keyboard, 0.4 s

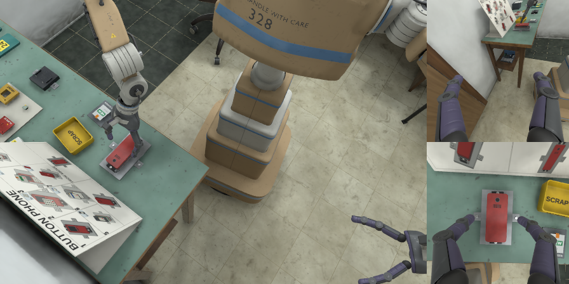R -226 869 374, -25 90 -34, -81 0 58, 79, tips 0 -51 146, 0 45 147. L 403 738 59, -89 45 7, 15 15 98, 126, tips 0 75 146, 0 -74 147. Base. Camera 951, 6 91 41, 100 -7 0

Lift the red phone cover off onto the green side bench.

R> a1 f22 s2 x20 thumb 0 4 0 index 0 -8 -1
